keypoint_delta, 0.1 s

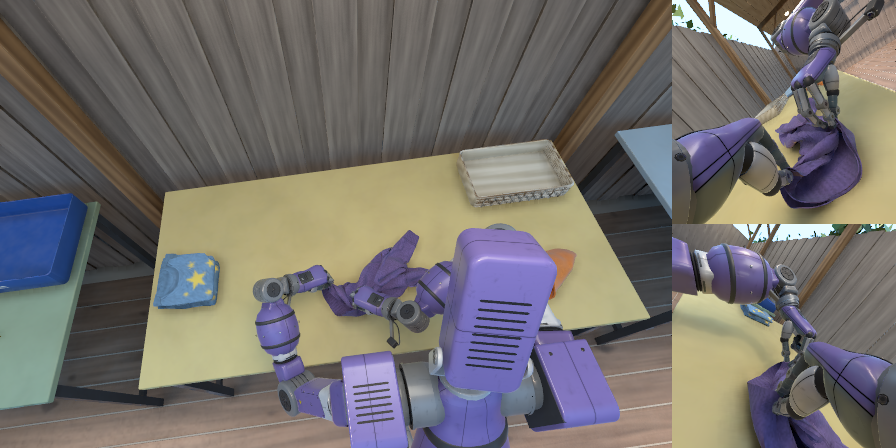R 3 1100 325, -29 94 18, -79 -34 52, 1, tips 14 34 126, 22 48 125, 4 51 126, -12 47 121. L -92 1100 392, 32 93 16, -82 36 -44, 0, tips 15 -42 122, 16 -54 124, 7 -45 63, -10 -43 56. Base. Camera 1943, -5 87 49, 100 6 0

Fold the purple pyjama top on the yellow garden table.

R500500500497498502504501497t501509498i499497499m500498499r500500500 L503494508488504501487505504t503473486i505526486m500500500r500500500 B500500500
